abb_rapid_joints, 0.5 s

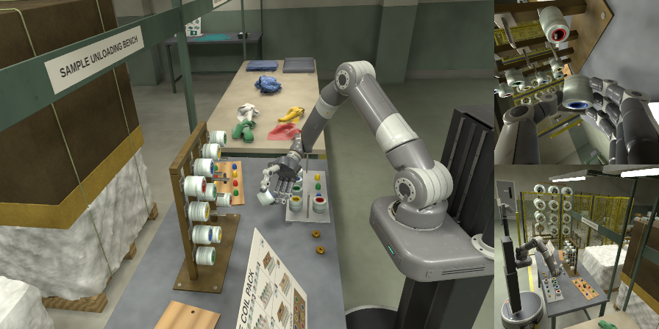R joints 72 49 6 101 27 94 19, 447 -318 140, 63 67 -39, -48 -6 -88, 48, tips 0 -34 175, 30 30 177, 0 37 179, -30 29 177. Torso joints 761. Base. Camera 591 766 902, -5 -87 -50, -99 9 -5
MoveAbsJ [71.6,49.3,5.7,101.2,27.1,93.7,19.0], vmax, fine, tool0;
g_MoveTo 48.5;
Set_thumb [0.0,-34.4,175.3];
Set_index [30.3,30.0,177.5];
Set_middle [0.0,37.4,178.8];
Set_ring [-30.3,29.4,177.1];
Set_torso [760.7];
Set_base [0.0,0.0,0.0];

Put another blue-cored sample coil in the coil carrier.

MoveAbsJ [67.4,45.3,-13.3,97.1,12.7,100.4,51.9], vmax, fine, tool0;
g_MoveTo 32.9;
Set_thumb [0.0,-22.4,172.4];
Set_index [30.3,26.0,176.5];
Set_middle [0.0,22.4,175.9];
Set_ring [-30.3,26.4,177.1];
Set_base [0.1,0.0,0.0];
